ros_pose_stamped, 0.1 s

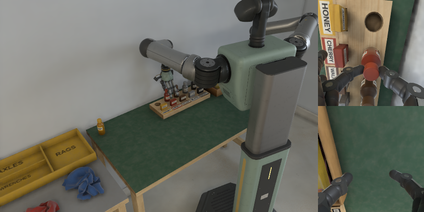R 446 -319 149, 0 0 -100, -97 -22 0, 61, tips 0 -40 145, 23 101 131, 0 39 147, -23 103 129. L 597 216 112, 0 1 -100, 98 22 0, 20, tips 0 20 144, 23 -78 145, 0 -17 146, -23 -84 143. Base. Camera -879 807 1083, 78 -28 -57, -37 -93 -6
right_pose: {position: {x: 0.4463, y: -0.3185, z: 0.1489}, orientation: {x: -0.782, y: 0.623, z: 0.000, w: 0.001}}
right_gripper: {position: 0.0613}
right_thumb: {thumb_x: 0.0000, thumb_y: -0.0403, thumb_z: 0.1449}
right_index: {index_x: 0.0230, index_y: 0.1011, index_z: 0.1306}
right_middle: {middle_x: 0.0000, middle_y: 0.0387, middle_z: 0.1465}
right_ring: {ring_x: -0.0230, ring_y: 0.1025, ring_z: 0.1293}
left_pose: {position: {x: 0.5966, y: 0.2161, z: 0.1121}, orientation: {x: -0.624, y: -0.782, z: -0.003, w: 0.001}}
left_gripper: {position: 0.0198}
left_thumb: {thumb_x: 0.0000, thumb_y: 0.0200, thumb_z: 0.1442}
left_index: {index_x: 0.0230, index_y: -0.0780, index_z: 0.1446}
left_middle: {middle_x: 0.0000, middle_y: -0.0175, middle_z: 0.1459}
left_ring: {ring_x: -0.0230, ring_y: -0.0844, ring_z: 0.1429}
base: {forward: 0.0000, left: 0.0000, turn_left: 0.000}

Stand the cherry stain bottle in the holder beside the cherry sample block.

right_pose: {position: {x: 0.4464, y: -0.3185, z: 0.1488}, orientation: {x: -0.782, y: 0.623, z: -0.001, w: 0.000}}
right_gripper: {position: 0.0618}
right_index: {index_x: 0.0230, index_y: 0.1036, index_z: 0.1282}
right_middle: {middle_x: 0.0000, middle_y: 0.0399, middle_z: 0.1465}
right_ring: {ring_x: -0.0230, ring_y: 0.1028, ring_z: 0.1293}
left_pose: {position: {x: 0.5965, y: 0.2161, z: 0.1116}, orientation: {x: -0.624, y: -0.782, z: -0.003, w: 0.001}}
left_gripper: {position: 0.0062}
left_thumb: {thumb_x: 0.0000, thumb_y: 0.0190, thumb_z: 0.1442}
left_index: {index_x: 0.0230, index_y: -0.0778, index_z: 0.1447}
left_middle: {middle_x: 0.0000, middle_y: -0.0165, middle_z: 0.1459}
left_ring: {ring_x: -0.0230, ring_y: -0.0854, ring_z: 0.1429}
